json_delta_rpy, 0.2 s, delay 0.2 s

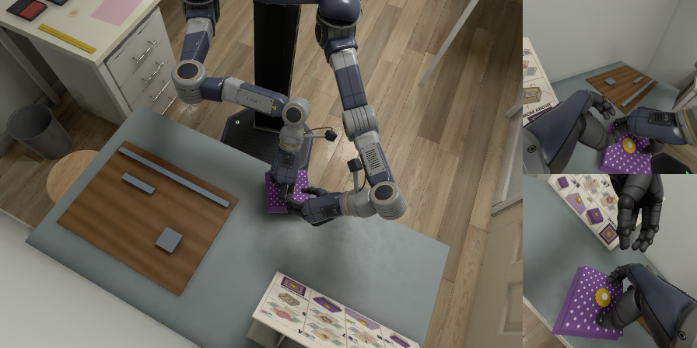R 529 166 94, 1 -1 -100, 100 1 1, 63, tips 14 8 125, 24 86 125, 7 86 125, -10 40 66, -22 39 59. L 594 200 185, -49 -51 -70, -72 69 0, 28, tips 15 -26 124, 24 -69 125, 6 -68 125, -10 -40 66, -21 -39 60. Base. Camera 951 171 1020, -43 -9 -90, -22 98 1

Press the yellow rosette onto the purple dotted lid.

{"right": {"position": {"x": -27.1, "y": -2.4, "z": 12.7}, "grip": 0.67}}
